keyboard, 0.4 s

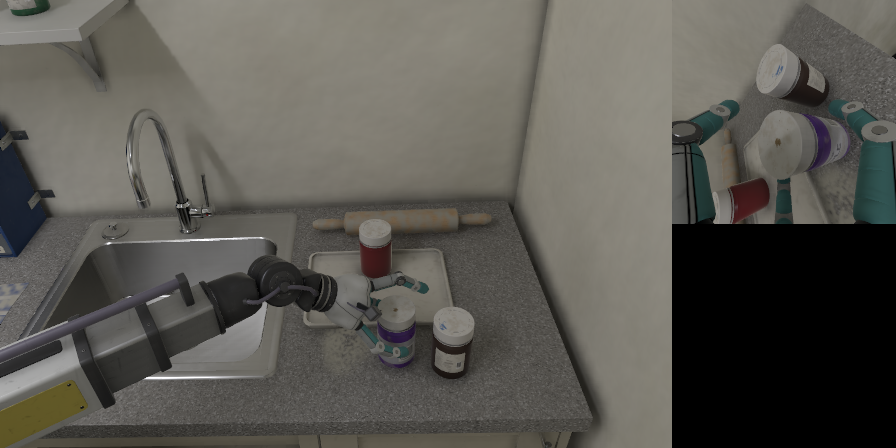R 68 700 656, 80 56 19, -55 83 -13, 111, tips 0 -63 146, 55 32 147, -55 32 147. Camera 1717, -4 60 80, 100 6 0

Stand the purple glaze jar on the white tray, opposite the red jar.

> d1 x24 index -17 -9 0 middle 17 -9 0
